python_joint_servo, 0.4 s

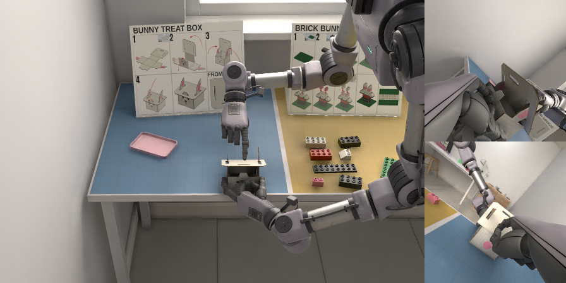R joints -3 13 87 -113 86 85, 349 -120 59, 0 28 -96, 1 96 28, 0, tips 33 78 95, 26 108 121, 5 40 64, -11 37 59, -27 36 54. L joints -15 -3 81 107 -57 -34, 327 -12 38, 1 -100 0, -100 -1 -7, 49, tips 9 -10 127, 20 -31 82, 5 -116 124, -11 -32 67, -26 -32 62. Torso joints 502. Base. Camera 418 1032 985, 1 -79 -61, -100 0 -1
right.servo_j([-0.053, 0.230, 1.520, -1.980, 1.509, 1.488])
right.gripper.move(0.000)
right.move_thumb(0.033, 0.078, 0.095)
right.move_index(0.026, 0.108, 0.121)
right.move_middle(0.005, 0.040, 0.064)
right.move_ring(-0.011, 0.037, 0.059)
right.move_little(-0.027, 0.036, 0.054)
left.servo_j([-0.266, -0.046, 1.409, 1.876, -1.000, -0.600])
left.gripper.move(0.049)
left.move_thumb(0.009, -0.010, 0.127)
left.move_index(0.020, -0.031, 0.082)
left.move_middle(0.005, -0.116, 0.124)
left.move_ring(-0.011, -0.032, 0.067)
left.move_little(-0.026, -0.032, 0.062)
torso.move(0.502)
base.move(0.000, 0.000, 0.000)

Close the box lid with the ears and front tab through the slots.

right.servo_j([-0.052, 0.226, 1.532, -1.987, 1.514, 1.500])
right.move_index(0.026, 0.109, 0.121)
right.move_ring(-0.011, 0.037, 0.060)
left.gripper.move(0.035)
left.move_thumb(0.012, -0.013, 0.128)
left.move_index(0.020, -0.031, 0.083)
left.move_middle(0.005, -0.114, 0.125)
left.move_ring(-0.011, -0.033, 0.068)
left.move_little(-0.025, -0.032, 0.063)
